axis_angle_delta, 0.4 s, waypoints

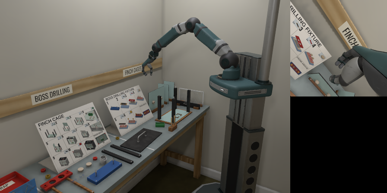R 439 -552 367, -20 -3 -98, 74 -66 -13, 34, tips 15 23 124, 21 71 125, 4 72 126. Base. Camera 890 1299 798, -21 -93 -31, -97 23 -2

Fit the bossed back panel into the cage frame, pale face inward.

position: -6.9 -10.0 -10.9; rotation: 0.16 0.83 -0.54 5.0; gripper: 3.4; thumb: 0.0 0.0 0.0; index: 0.0 0.0 0.0; middle: 0.0 0.1 0.0
base: 0.0 0.0 0.0
